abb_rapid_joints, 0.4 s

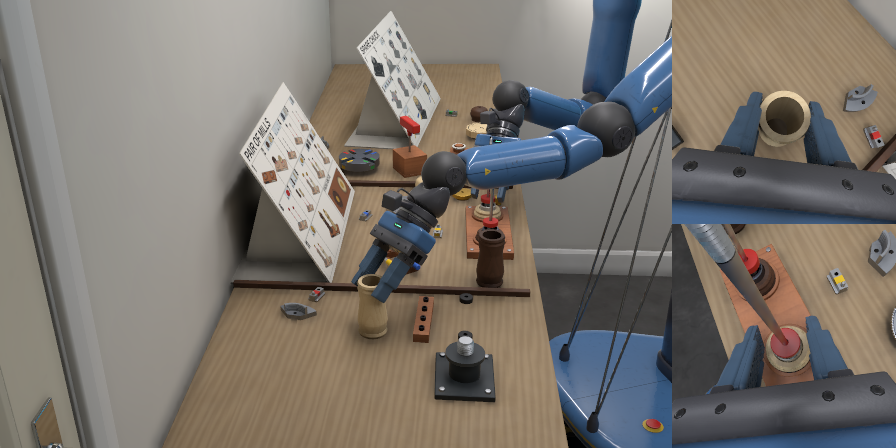R joints -21 -2 117 22 -75 152, 484 24 890, 44 55 -71, 78 -63 0, 44. L joints 6 47 45 -14 -49 -160, 833 340 910, 66 26 -70, 36 -93 0, 44. Torso joints 648. Base. Camera 1161 1468 1614, -21 -87 -45, -97 25 -4
T_ROB_R: MoveAbsJ [-20.9,-2.4,117.1,21.6,-74.9,151.8], vmax, fine, tool0;
T_ROB_R: g_MoveTo 44.3;
T_ROB_L: MoveAbsJ [6.3,47.0,45.1,-14.2,-48.7,-160.1], vmax, fine, tool0;
T_ROB_L: g_MoveTo 43.9;
Set_torso [648.4];
Set_base [0.0,0.0,0.0];

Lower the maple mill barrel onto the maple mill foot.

T_ROB_R: MoveAbsJ [-19.1,-3.1,121.1,22.8,-78.7,151.1], vmax, fine, tool0;
T_ROB_L: MoveAbsJ [6.3,47.1,44.9,-14.2,-48.5,-160.0], vmax, fine, tool0;
T_ROB_L: g_MoveTo 35.4;
Set_base [0.0,0.1,0.0];
